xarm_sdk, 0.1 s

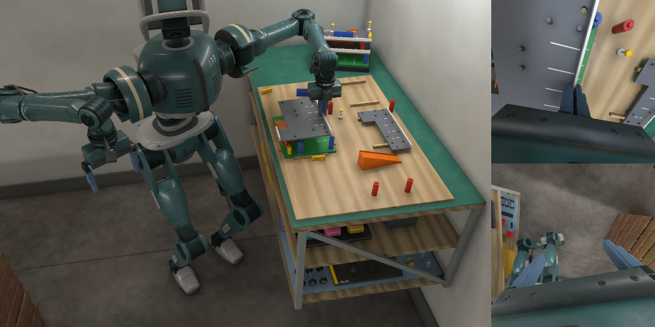R 287 -385 257, 0 0 -100, 0 -100 0, 110. L 302 395 106, 0 0 -100, 51 86 0, 3. Base. Camera 1222 -647 1071, -60 45 -66, 63 78 -4
right.set_servo_cartesian([287.4, -385.0, 257.2, -180.0, 0.0, 0.0])
right.set_gripper_position(850)
left.set_servo_cartesian([302.4, 394.7, 106.1, 179.9, -0.3, 149.3])
left.set_gripper_position(25)
base.move(0.0, 0.0, 0.0)

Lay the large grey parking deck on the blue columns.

right.set_servo_cartesian([287.3, -385.0, 257.2, -180.0, 0.0, 0.0])
left.set_servo_cartesian([304.4, 398.5, 106.4, 180.0, -0.2, 149.3])
left.set_gripper_position(0)
base.move(0.1, 0.0, 0.0)
